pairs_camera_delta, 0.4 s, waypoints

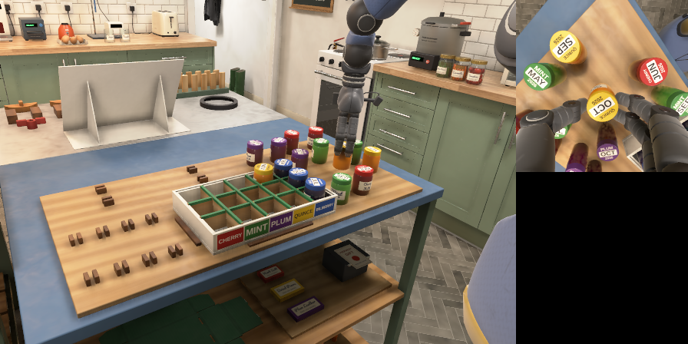R 250 -76 1150, -5 90 43, -20 41 -89, 40, tips 0 -33 176, 15 31 178, -15 28 178. Base. Camera 525, 5 -90 -43

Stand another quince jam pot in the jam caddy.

position x=-44 y=-41 z=-69 rotation rx=-0.1 ry=-0.1 rz=+0.0 grip=-15 thumb thumb_x=+0 thumb_y=+21 thumb_z=-6 index index_x=+0 index_y=-17 index_z=-5 middle middle_x=+0 middle_y=-16 middle_z=-5
